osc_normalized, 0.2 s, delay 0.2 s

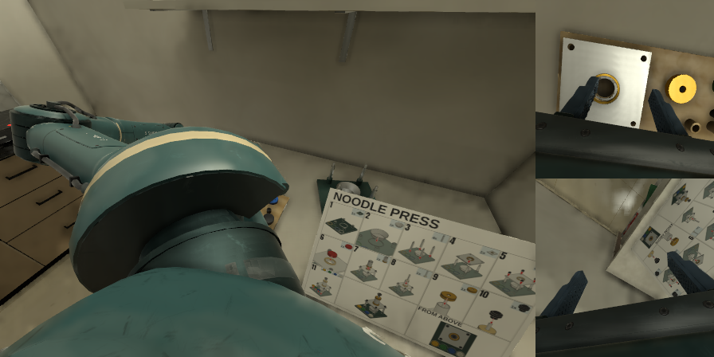R 407 -91 361, 0 0 -100, 0 100 0, 110. L 71 735 97, 29 19 -94, 61 -79 2, 69. Base. Head 66 42. Camera 63 77 589, 30 69 -66, 92 -40 0

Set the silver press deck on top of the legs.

[0.000, 0.000, 0.000, 0.000, 0.000, 0.000, -1.00, -0.025, 0.021, -0.037, 0.002, 0.010, 0.010, -0.26, 0.000, 0.000, 0.000, 0.000, 0.000]
